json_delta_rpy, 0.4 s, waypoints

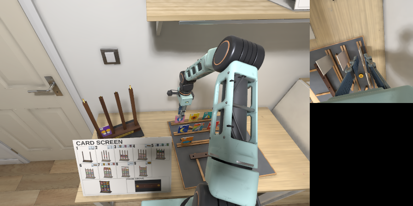R 590 -64 111, 0 0 -100, 100 9 0, 22. Base. Camera 0 131 830, 69 -4 -72, -5 -100 0

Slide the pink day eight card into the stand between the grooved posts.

{"arm": {"position": {"x": 0.0, "y": 0.0, "z": -5.0}, "rotation": {"roll": -0.1, "pitch": -0.2, "yaw": 0.5}}, "base": {"forward": 0.0, "left": 0.2, "turn_left": 0.0}}
